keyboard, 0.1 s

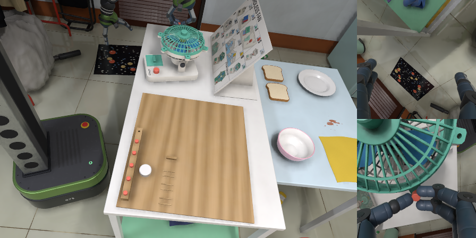R 73 617 991, -7 100 -3, -99 -6 15, 3, tips 0 -13 129, 12 9 130, -12 6 129. L -227 829 1182, 32 92 22, -76 39 -52, 126, tips 0 75 145, 12 -74 147, -12 -74 147. Base. Camera 1578, 9 79 61, 99 -11 0

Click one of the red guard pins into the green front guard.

R> x3
